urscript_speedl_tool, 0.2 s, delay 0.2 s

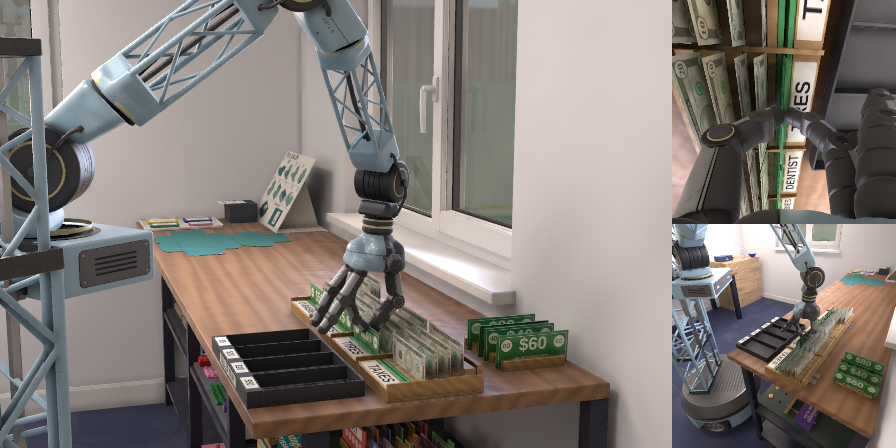R 64 460 1721, -8 100 -2, -95 -8 -29, 0, tips 0 -11 175, 30 102 174, 0 9 178, -30 98 175. Base. Camera 539, 0 15 99, 100 0 0

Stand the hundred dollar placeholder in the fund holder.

speedl(in_tool([0.000, 0.000, -0.006, 0.00, 0.00, 0.00]), a=5)
rq_move(255)
set_thumb([0.000, 0.000, 0.000])
set_index([0.000, 0.000, 0.000])
set_middle([0.000, 0.000, 0.000])
set_ring([0.000, 0.000, 0.000])
set_base([0.000, 0.000, 0.00])
